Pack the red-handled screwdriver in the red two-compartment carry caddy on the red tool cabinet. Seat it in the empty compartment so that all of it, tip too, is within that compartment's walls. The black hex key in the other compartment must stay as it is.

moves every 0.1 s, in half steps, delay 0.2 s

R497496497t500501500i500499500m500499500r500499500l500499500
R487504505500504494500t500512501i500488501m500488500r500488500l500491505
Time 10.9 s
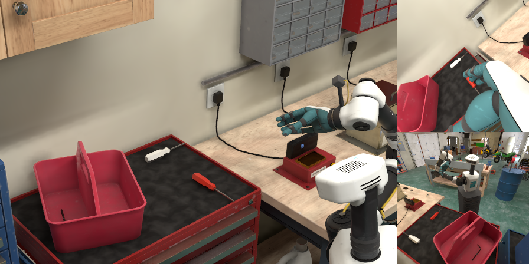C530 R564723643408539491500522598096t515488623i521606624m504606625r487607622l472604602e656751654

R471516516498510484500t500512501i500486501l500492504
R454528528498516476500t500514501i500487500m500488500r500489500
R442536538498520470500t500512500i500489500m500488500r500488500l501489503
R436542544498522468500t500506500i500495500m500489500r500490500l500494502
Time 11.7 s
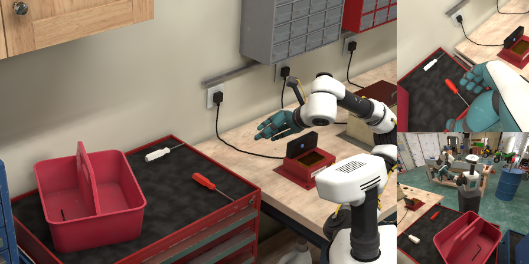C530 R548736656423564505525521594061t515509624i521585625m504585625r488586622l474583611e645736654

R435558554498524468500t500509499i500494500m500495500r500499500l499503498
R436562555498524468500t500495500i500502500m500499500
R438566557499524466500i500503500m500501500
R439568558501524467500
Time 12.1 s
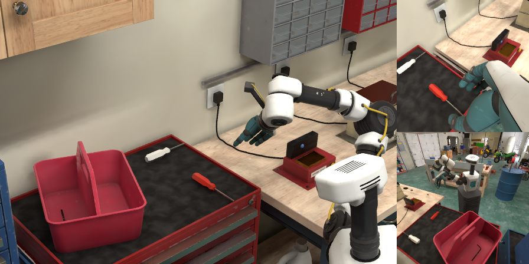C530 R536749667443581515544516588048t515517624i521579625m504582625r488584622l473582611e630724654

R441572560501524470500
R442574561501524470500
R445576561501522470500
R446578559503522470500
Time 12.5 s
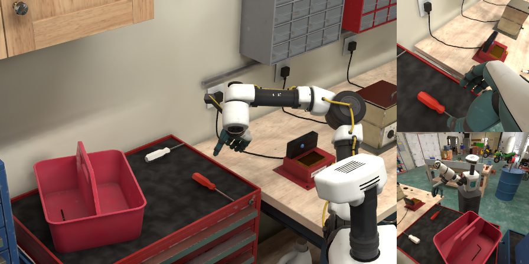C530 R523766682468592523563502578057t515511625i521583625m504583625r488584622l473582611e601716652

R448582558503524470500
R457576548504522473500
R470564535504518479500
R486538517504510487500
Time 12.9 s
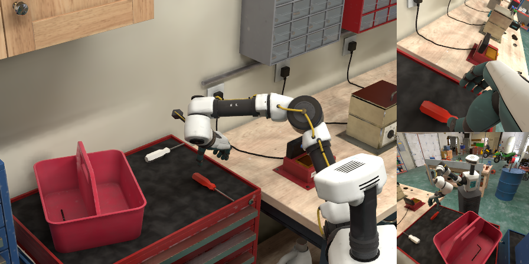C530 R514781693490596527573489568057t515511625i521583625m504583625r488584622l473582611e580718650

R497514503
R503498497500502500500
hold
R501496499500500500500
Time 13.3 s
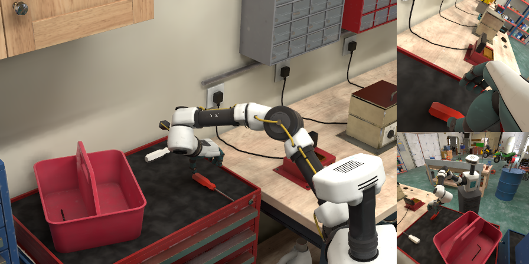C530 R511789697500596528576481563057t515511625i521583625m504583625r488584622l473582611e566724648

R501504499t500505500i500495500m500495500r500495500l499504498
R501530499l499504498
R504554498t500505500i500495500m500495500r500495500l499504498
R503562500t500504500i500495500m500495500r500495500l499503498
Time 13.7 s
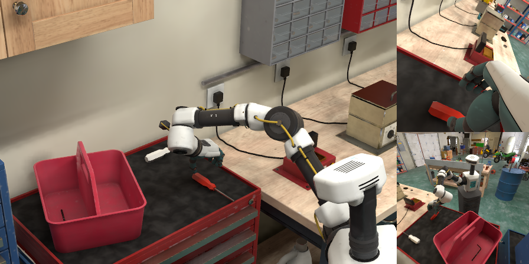C530 R511790697500596528576482562053t515513625i521580625m504581625r488581622l473582611e565725648

R501550499t500504500i500495500m500495500r500495500l499503498
R503534497t500504500i500495500m500495500r500495500l499503498
R504520496t500504500i500495500m500495500r500495500l499508498
Rt500504500i500495500m500495500r500495500
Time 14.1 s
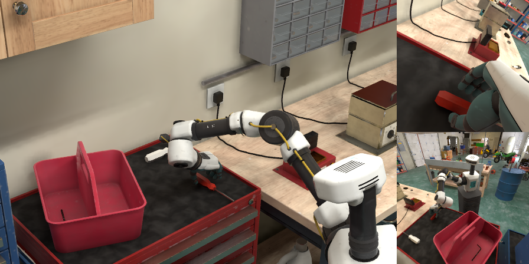C530 R511802697500596528576481562040t515519625i521573625m504574625r488574622l473582611e563729650

Rt500504500i500495500m500495500r500495500
Rt499504500i500495500m500495500r500494500
Rt499505500i500495500m500495500r500495500
R503500500501498499500t499505500i500495500m500495500r500494500
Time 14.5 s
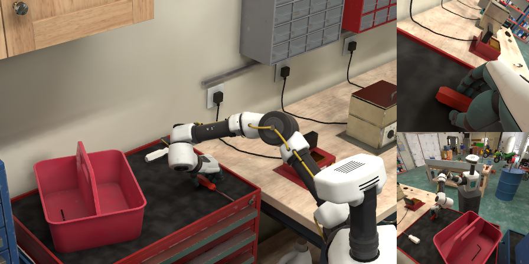C530 R511803697500596528576482562031t516522625i521568625m504568625r488569622l472590609e562730650

Rt499500500i500495500m499500500r500494500
Rt500502500i500499500m500499500r500494500
Rt500512497i500496498m500498499r500498499
Rt501521494i500492497m501495498r500497499
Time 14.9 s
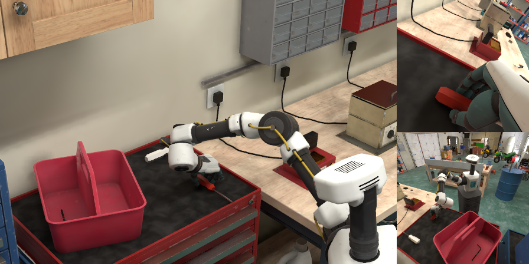C530 R511803697500596529575481563026t516523625i521563626m504565625r488562622l472590609e562730650

Rt501525492i499488496m500495498r500497499l500499500
Rt501522493m500495498
R503488494499506501500i499486496m500494498
R503472491499514504500t500520494r501496498l500498500
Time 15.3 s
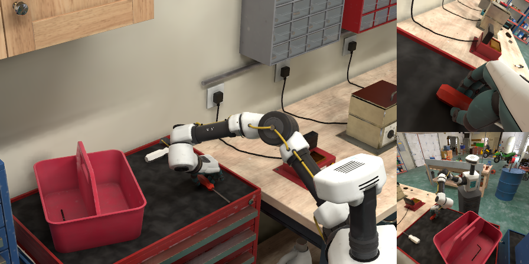C530 R511804697500596529575481563021t516527624i521564625m504564625r487561622l472589609e562730650

R503462489499522510500t499517495i500487496m500495498
R504464484498530514500t499513497i500490497m500496499r500497499
R502470483496536516500t499515496i500489496r500498499l500499500
R501476482495538517500t499518495i500488496m501496498
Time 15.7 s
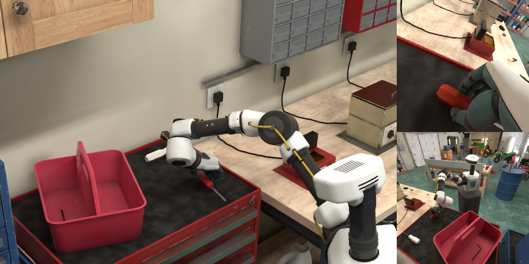C530 R511799696499596528583485554021t516527624i520564626m504563625r488561621l472587609e562729649

R499478480495538517500t500520494i500487496m501495498l500499500
R499480477493538516500t500521494l500499500
R498480476493538516500
R496480475495538517500l500499500
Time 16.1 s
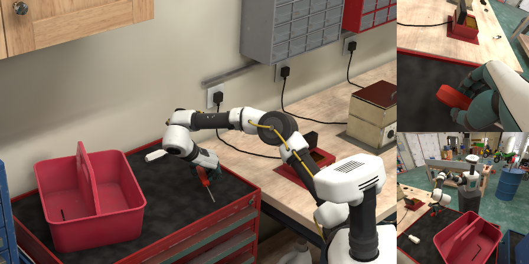C530 R511795693494597525595498530021t516527624i521563626m504563625r487561621l472586609e562729649

R495480476495538517500
R495480476493538516500
R494480475492538514500
R492480473492538514500i499486495l500499500
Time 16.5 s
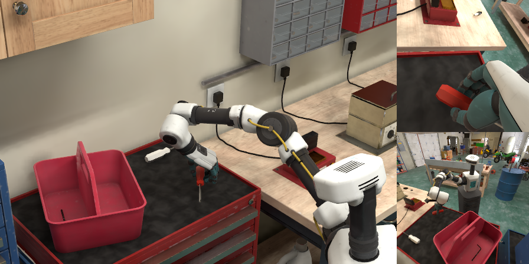C530 R509792688490597523599510503021t516527624i521563626m504563625r487562622l472584609e561730649

R491478475493538516500
R491478475492538514500
R491478475492538514500
R488480475490538513500
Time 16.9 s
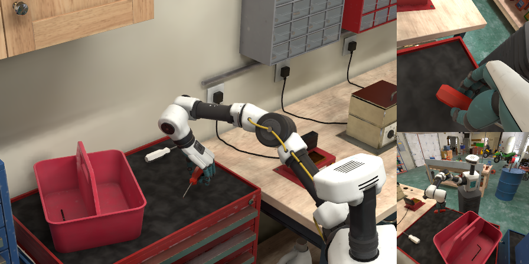C530 R507788683486597522595519476021t516527624i520563626m504563625r487562621l472583609e561730649

R487478476492538512500
R487478476492540512500
R485478475492540512500
R485478475492540512500
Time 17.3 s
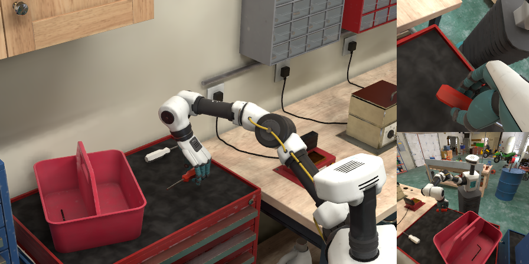C530 R504785678484597520583525450021t516527624i520563626m504563625r487562621l472583609e561731650

R484480476490538510500
R482480478490538510500
R481480479490540510500
R481480479490540507500
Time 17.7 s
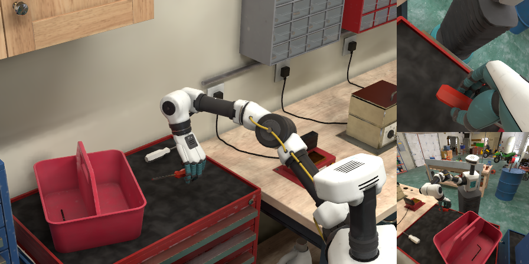C530 R500781674482597519563526427021t516527624i520563626m504563625r487562621l472583609e561732651

R480480481490540507500
R477480481490538507500
R477478481489538506500
R474480481487540505500
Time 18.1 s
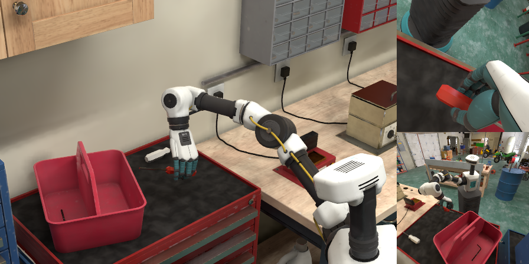C530 R495778670482597518539523411021t516527624i520563626m504563625r487562621l472583609e561733651

R474480481487540505500
R473480482487540505500
R473478482487540505500
R470480482487538505500
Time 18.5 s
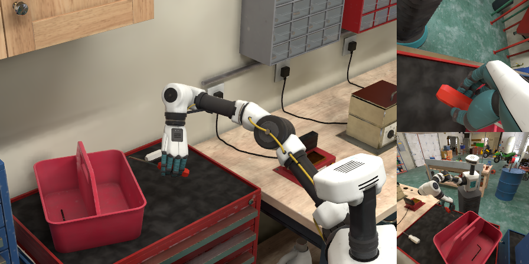C530 R489774667484598514512516402021t516527624i520563626m504563625r487562621l472583609e560734651

R467480483486538503500
R466480484486538503500
R466480484484540502500
R466480484486538500500
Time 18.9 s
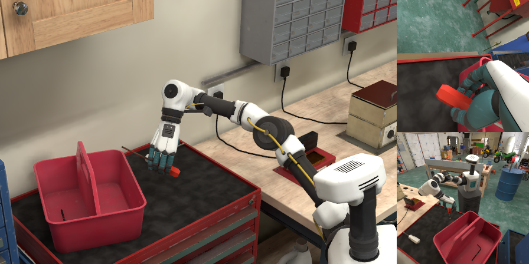C530 R482771664485599509484506402021t516527624i520563626m504563625r487562621l472583609e559734651

R466482484486538500500
R463482484484538502500
R461482485484540502500
R461484485484540499500
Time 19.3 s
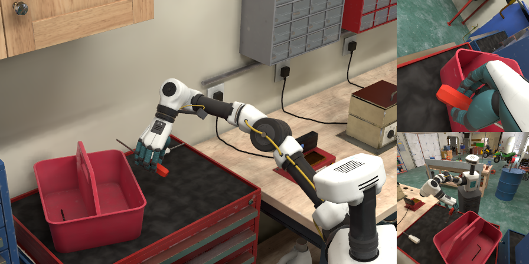C530 R473767661486599501454495411021t516527624i520563626m504563625r487562621l472583609e558734650

R459488486484538499500
R459490486484538499500
R460490487486538500500
R460492487484540499500
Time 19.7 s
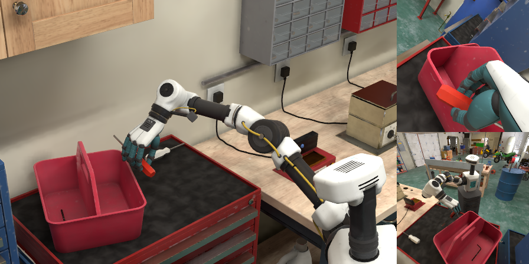C530 R464765658487599494432486428021t516527624i520563626m504563625r487562621l472583609e555735648

R461496488486540498500
R463502490487538496500
R464506491486538495500t499520494i500486495m500494497l500499500
R469508492486538495500
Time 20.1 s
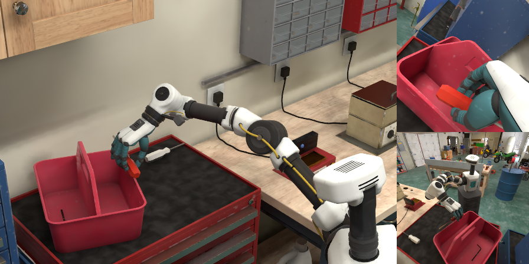C530 R457765657486598488416482449021t516527624i520563625m504563625r487562621l472583609e554734647

R476510494487536493500
R483508495489530495500
R491506495491520495500
R498500496496510499500
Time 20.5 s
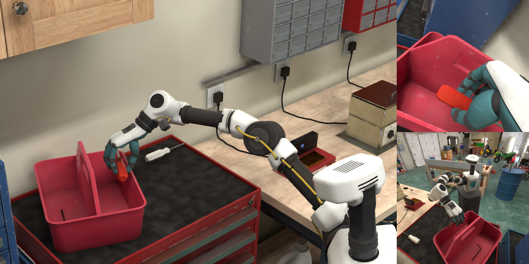C530 R450768655487597481405482474021t515527624i521563625m504563625r487562621l472582609e553734645

hold
R504496498501500501500
hold
R500506497
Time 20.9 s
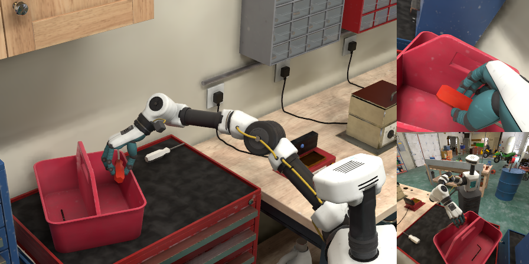C530 R449768655487597479403483481021t515527624i521563625m504563625r487562621l472582609e553734645

R489538497503502497500
R477576498506504494500
R474604498507504493500
R479608499508504494500
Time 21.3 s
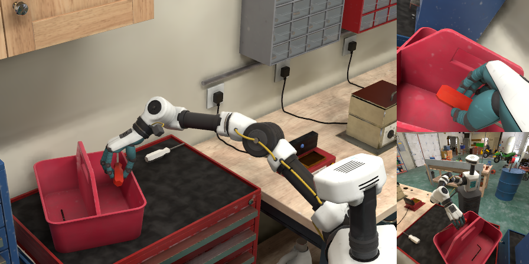C530 R447774655488597481403484481021t515527624i521563625m504563625r487562621l472582609e552735645

R489596500508504494500
R497576497507504496500
R501552496
R503532497501502499500
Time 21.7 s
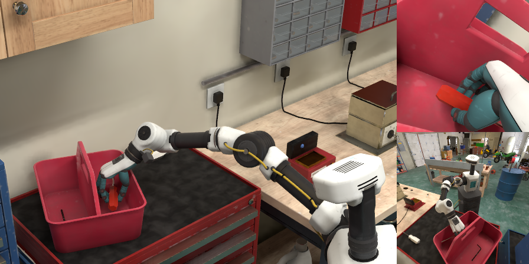C530 R443795656493599486402490483021t515527624i521563625m504563625r487562621l472582609e546742644

R503514497
R503502497501500499500
Rt502522493i500488496m500495498l501499500
hold
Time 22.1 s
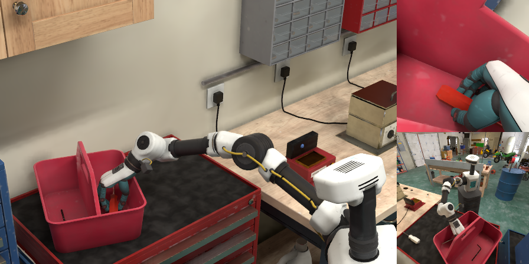C530 R443801656494599487402492484021t515527624i521563625m504563625r487562621l472582609e545744644

Rt502521493i499489496
Rt500510497i499494498m500498499r500499500
Rt499499500i500499500m501500500r500501500l499501500
Rt499497500i501501500m500502500r500503500l499503500
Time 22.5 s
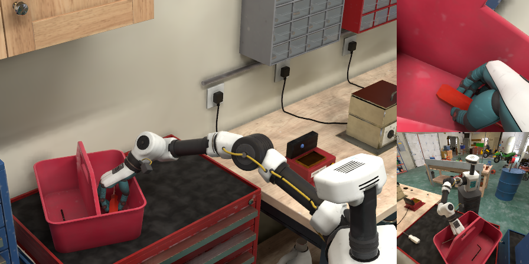C530 R443801656494599488402492484021t516527624i521564626m504563625r487562621l473581609e545744644

Rt499496500i500504500m500504500r500504500l500505500
Rl500501500
Rt500499500i500505500m500504500r500506500l500496500
Rt500501500
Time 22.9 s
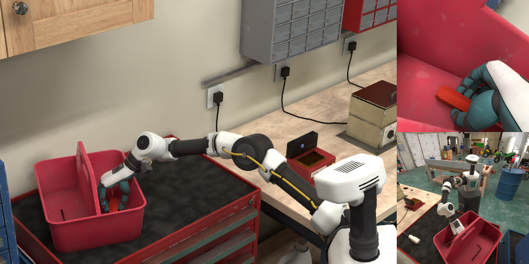C530 R443801656494599488402492484028t515523624i521567626m504566625r487565622l472586609e545744644

Rr500504500l500492500
R501490496499500501500l500492500
R501472496499500504500
R503440497499500507500
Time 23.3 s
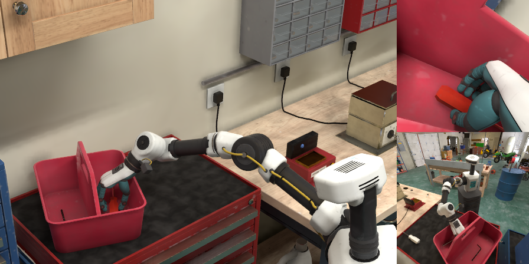C530 R443801656494599488402492484032t515523624i521570626m504569625r487571622l472577609e545744644

R508410500496500510500
R516394501495502511500
R521394504495502514500
R524394506495502517500m500501501
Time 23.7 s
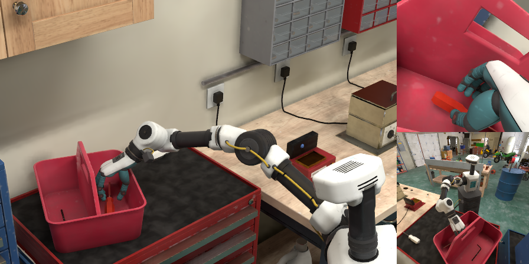C530 R443789656489598486402487484031t515524624i521571626m504569625r487571622l472573609e547740644

R527398509493502519500
R531406510493502519500
R534420513492502520500
R527444509493500516500
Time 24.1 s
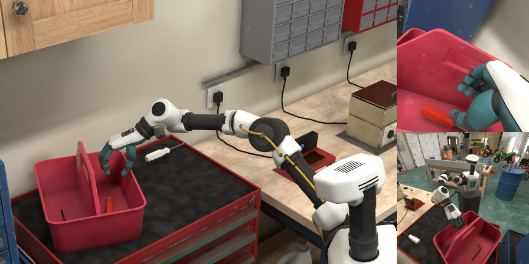C530 R447768658477596482404474487032t515524624i521571626m504571626r487571622l472573609e556732646

R516472504
R504494498499500501500
hold
R501496496
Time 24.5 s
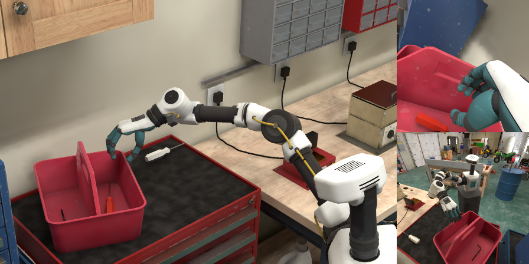C530 R451759660468592479407466488032t515524624i521571626m504571626r487571622l472573609e564728650

hold
hold
R506494497
R506492494
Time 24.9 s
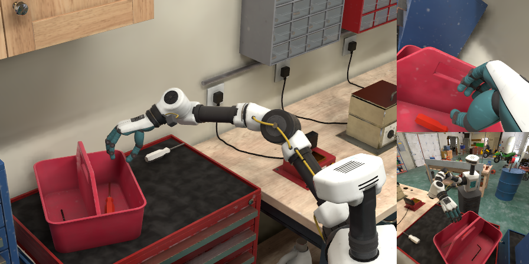C530 R451759660468592479407465489032t515524624i521571626m504571626r487571622l472573609e564728650

R506492494
hold
hold
hold
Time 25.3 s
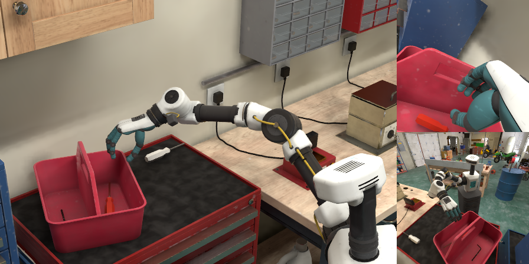C530 R451759659468592479407465488032t515524624i521571626m504571626r487571622l472573609e565728650

hold
hold
hold
hold
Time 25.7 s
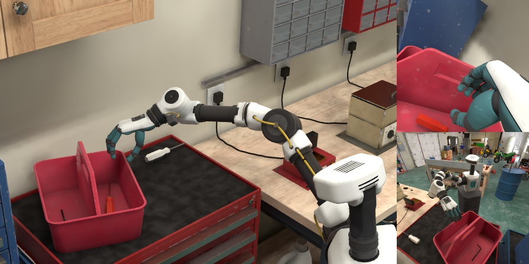C530 R451759659468592479407465488032t515524624i521571626m504571626r487571622l472573609e565728650

hold
hold
hold
hold
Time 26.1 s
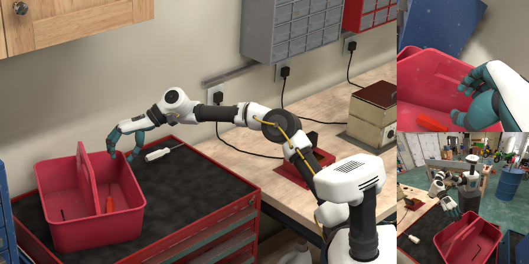C530 R451759659468592479407465488032t515524624i521571626m504571626r487571622l472573609e565728650

done
